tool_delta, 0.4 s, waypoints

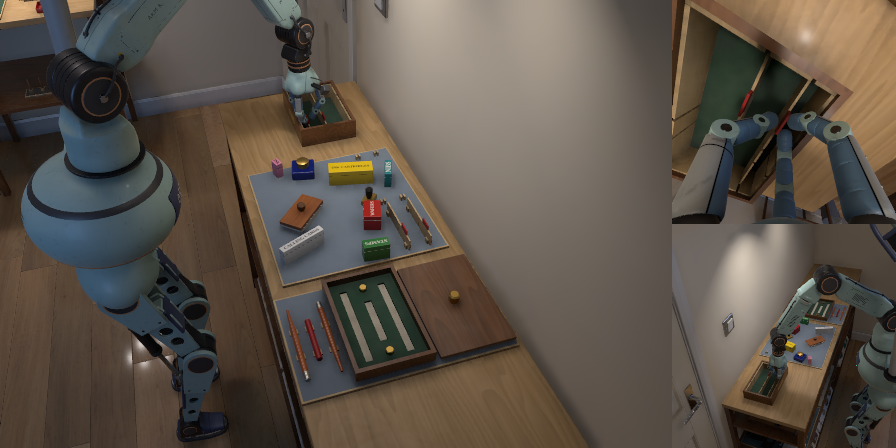R -112 900 1432, 4 100 2, -96 5 -28, 12, tips 0 -16 146, 11 7 146, -11 7 146. Base. Camera 952, -2 67 74, 100 3 0

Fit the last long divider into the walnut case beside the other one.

R500500493500500500502t500499500i503501501m498500500
